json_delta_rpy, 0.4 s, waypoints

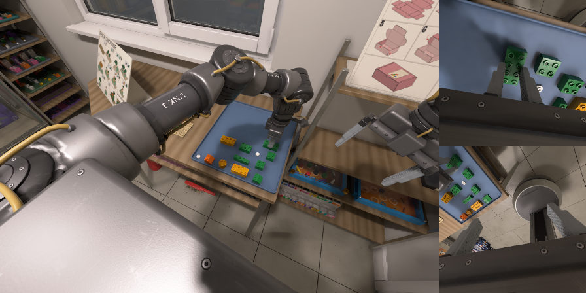R 468 -131 286, -5 21 -98, -32 -93 -18, 110. L 635 87 36, 0 0 -100, -100 -9 0, 25. Camera 115 38 619, 53 31 -79, 51 -86 0

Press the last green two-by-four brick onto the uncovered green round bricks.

{"right": {"position": {"x": -0.1, "y": 0.2, "z": 0.0}}, "left": {"position": {"x": 0.4, "y": -0.6, "z": 4.8}, "grip": 0.00}}
